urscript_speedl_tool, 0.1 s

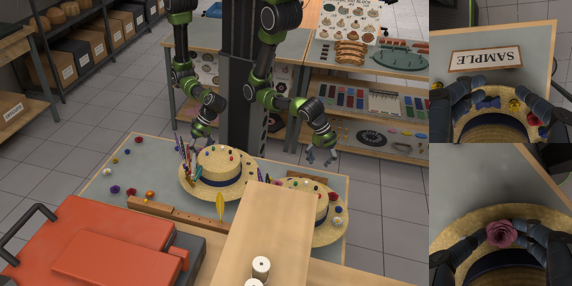R -66 1012 1213, 0 100 0, 87 0 49, 32, tips 0 -25 145, 12 24 146, -12 24 146. L 410 956 1073, 0 100 0, 88 0 -48, 40, tips 0 29 146, 12 -28 146, -12 -28 146. Base. Camera 1086, -1 62 78, 100 1 0

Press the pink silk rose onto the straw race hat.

speedl(in_tool([0.003, 0.004, 0.005, 0.01, -0.04, 0.00]), a=5) # right
rq_move(221) # right
set_thumb([0.000, 0.000, 0.000]) # right
set_index([0.000, 0.000, 0.000]) # right
set_middle([0.000, 0.000, 0.000]) # right
speedl(in_tool([0.000, 0.000, 0.000, 0.00, 0.00, 0.00]), a=5) # left
rq_move(175) # left
set_thumb([0.000, 0.000, 0.000]) # left
set_index([0.000, 0.000, 0.000]) # left
set_middle([0.000, 0.000, 0.000]) # left
set_base([0.000, 0.000, 0.00])
